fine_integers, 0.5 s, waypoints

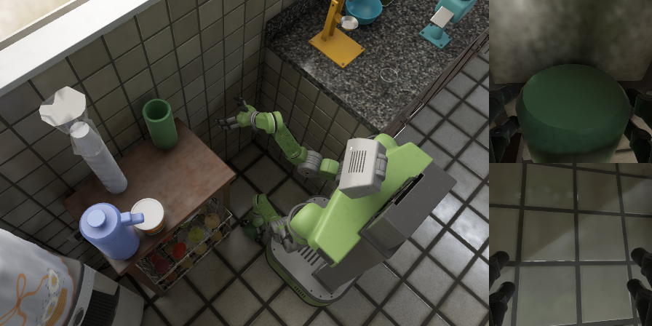R 660 29 749, 85 16 -50, -19 98 0, 125, tips 18 -71 146, 18 70 146, -18 70 146, -18 -70 146. L 335 154 45, -15 32 -94, -99 -5 14, 108, tips 18 62 147, 18 -62 147, -18 -62 147, -18 62 147. Camera -22 650 2163, 29 -32 -90, -69 -72 3
65962,2940,74863,-1997,20882,1119,12490,1842,-7057,14638,1842,7032,14646,-1842,7033,14645,-1842,-7031,14646,33488,15425,4481,-21274,20757,5047,10793,1839,6200,14675,1842,-6193,14672,-1842,-6227,14667,-1842,6225,14671

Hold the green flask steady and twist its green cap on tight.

65961,2934,74857,-2002,20880,1118,12451,1842,-7002,14617,1842,7058,14621,-1842,7059,14621,-1842,-7058,14622,33354,15682,3614,-21270,20766,4983,10640,1841,5947,14677,1842,-5935,14673,-1842,-5969,14668,-1842,5972,14670
